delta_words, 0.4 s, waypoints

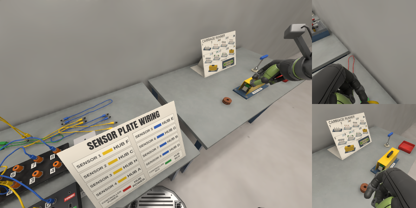R 361 280 368, -37 88 29, 63 1 77, 11, tips 17 29 106, 17 65 108, 6 44 74, -10 40 66, -22 39 60. L -673 288 304, -11 91 40, 96 0 26, 0, tips 18 -37 107, 19 -50 108, 7 -45 66, -10 -42 59, -22 -41 53. Base. Head 0 48. Camera 620, 0 74 67, 100 0 0

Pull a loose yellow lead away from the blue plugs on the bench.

R right 1 tipaway 0t500500500i500500500m500500500r500500500l500501499 L left 19 up 21 near 30 tipaway 0 open 1t500497499i501504498m500500500r500500500l500500500 B500499499 E500500
